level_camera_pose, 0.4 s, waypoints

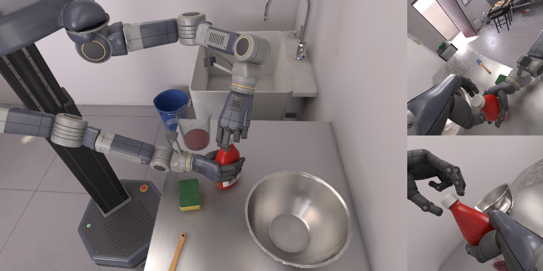R 50 676 504, 90 10 42, 43 -14 -89, 20, tips 17 26 124, 20 68 124, 3 53 128, -13 58 120, -27 65 109. L 23 569 490, -2 100 1, 40 0 92, 43, tips 15 -18 124, 24 -75 125, 7 -76 125, -10 -41 65, -21 -39 60. Camera 793, -6 75 66, 100 8 0
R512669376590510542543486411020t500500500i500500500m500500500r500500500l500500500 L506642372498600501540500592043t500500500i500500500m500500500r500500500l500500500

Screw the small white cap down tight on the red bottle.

R512669376590510542543486411005t501538485i500495499m502483492r500499499 L505642373497600502467498594043t500501500r500501501
